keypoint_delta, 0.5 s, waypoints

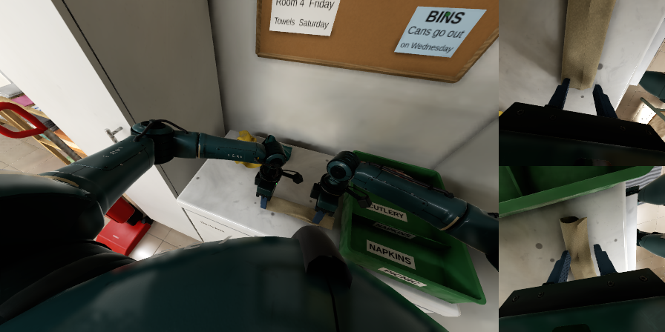R 224 529 254, -4 99 -13, -40 -13 -90, 44. L 61 551 318, -3 99 -10, -40 -11 -91, 44. Base. Camera 581, 0 75 66, 100 0 0

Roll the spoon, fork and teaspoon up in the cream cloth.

R492510487500500502500501502 L491512484503503506503499507 B500500500
